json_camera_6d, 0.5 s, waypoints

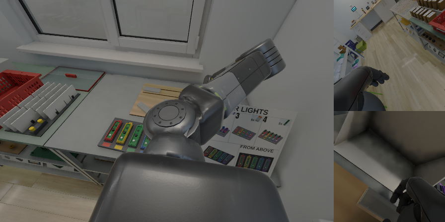R 221 62 748, -4 68 73, -17 72 -68, 19, tips 17 22 107, 17 69 108, 7 43 71, -10 40 63, -21 39 57. L -525 143 -56, -4 68 73, 99 14 -7, 96, tips 15 12 123, 21 -106 124, 4 -106 125, -13 -107 122, -28 -104 102. Base. Head -81 47. Camera 601, 4 -68 -74
{"right": {"position": [0.221, 0.062, 0.748], "rotation": [0.985, 0.152, -0.084, -0.168, 0.718, -0.675], "gripper": 0.019, "thumb": [0.017, 0.022, 0.107], "index": [0.017, 0.069, 0.108], "middle": [0.007, 0.043, 0.071], "ring": [-0.010, 0.040, 0.063], "little": [-0.021, 0.039, 0.057]}, "left": {"position": [-0.525, 0.143, -0.056], "rotation": [0.151, -0.722, 0.675, 0.988, 0.138, -0.074], "gripper": 0.096, "thumb": [0.015, 0.012, 0.123], "index": [0.021, -0.106, 0.124], "middle": [0.004, -0.106, 0.125], "ring": [-0.013, -0.107, 0.122], "little": [-0.028, -0.104, 0.102]}, "base": [0.000, 0.000, 0.000], "head": [-1.420, 0.819]}

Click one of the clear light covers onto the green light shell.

{"right": {"position": [0.221, 0.054, 0.739], "rotation": [0.985, 0.152, -0.084, -0.168, 0.718, -0.675], "gripper": 0.004, "thumb": [0.017, 0.029, 0.105], "index": [0.019, 0.060, 0.105], "middle": [0.007, 0.044, 0.066], "ring": [-0.010, 0.041, 0.059], "little": [-0.021, 0.041, 0.054]}, "left": {"position": [-0.525, 0.143, -0.055], "rotation": [0.151, -0.722, 0.675, 0.988, 0.137, -0.075], "gripper": 0.096, "thumb": [0.015, 0.012, 0.123], "index": [0.021, -0.106, 0.124], "middle": [0.004, -0.106, 0.125], "ring": [-0.013, -0.107, 0.122], "little": [-0.028, -0.104, 0.102]}, "base": [0.000, 0.000, 0.000], "head": [-1.419, 0.819]}
